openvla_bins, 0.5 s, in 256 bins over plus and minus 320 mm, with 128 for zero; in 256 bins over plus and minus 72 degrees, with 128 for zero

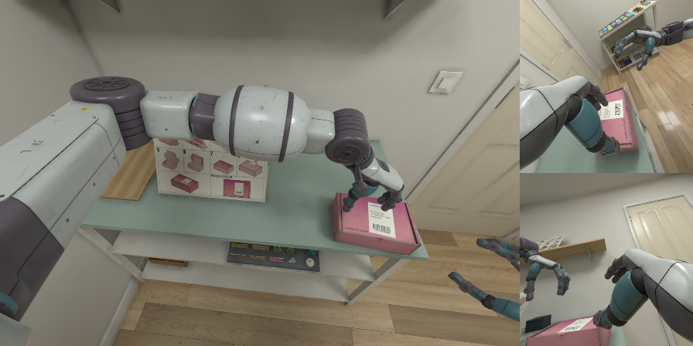R 508 214 520, -52 -45 72, 41 -88 -25, 82, tips 21 6 153, 30 109 154, 6 110 154. L 287 86 585, 0 68 73, -99 8 -7, 82, tips 21 -6 153, 30 -109 155, 6 -110 155. Base. Head 6 47. Camera 1484, 0 -68 -73

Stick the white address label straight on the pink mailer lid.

done
